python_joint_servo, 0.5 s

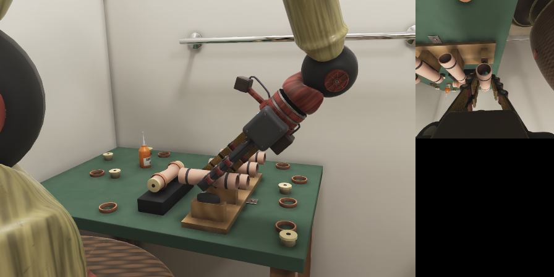R joints 54 11 38 102 43 63 27, 389 -207 96, 28 65 -71, -92 39 -1, 29. Torso joints 149. Camera -233 -183 336, 97 -3 -26, -4 -100 -2
arm.servo_j([0.943, 0.188, 0.663, 1.783, 0.745, 1.108, 0.473])
arm.gripper.move(0.029)
torso.move(0.149)

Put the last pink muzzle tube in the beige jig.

arm.servo_j([0.927, 0.222, 0.692, 1.773, 0.759, 1.043, 0.450])
arm.gripper.move(0.019)
